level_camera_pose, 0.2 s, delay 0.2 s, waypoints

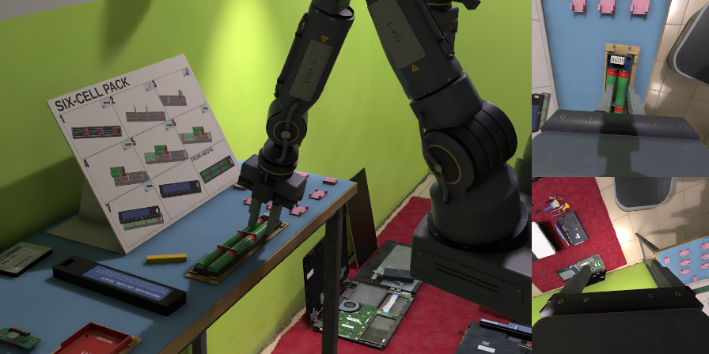R 357 392 1630, 0 100 0, -70 0 -72, 110. L -8 605 1281, -19 96 22, 86 27 -43, 25. Base. Camera 637, 0 37 93, 100 0 0
R589598657500600500430500428110 L498651570481596522586527457025 B500500500

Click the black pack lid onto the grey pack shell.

L488646563479596518590526466065
